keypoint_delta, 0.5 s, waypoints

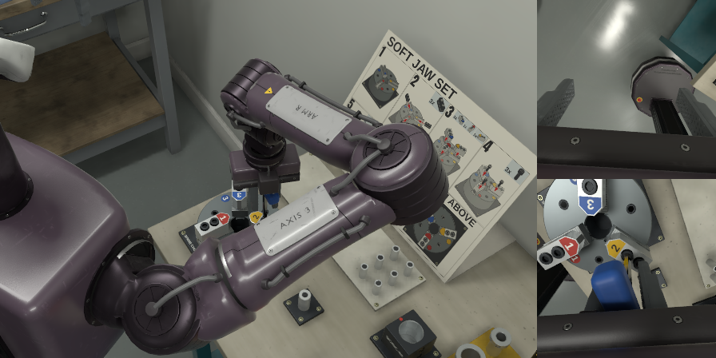R 3 931 705, 0 100 0, 98 0 18, 24. L -379 759 1022, 0 100 0, 86 0 -51, 110. Base. Camera 1973, 1 78 63, 100 -1 0

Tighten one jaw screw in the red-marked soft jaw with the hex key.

R500493500526499495472499502 L501500499499500501499499502 B500500500
